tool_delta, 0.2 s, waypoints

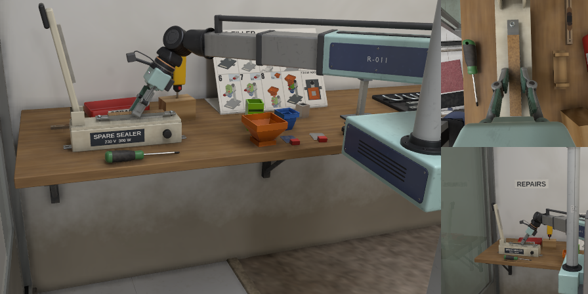R -226 437 1357, -52 84 -17, -32 0 95, 23. Base. Camera 1296, 1 37 93, 100 -3 0

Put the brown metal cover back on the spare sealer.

R498499502500500500494 B500500500
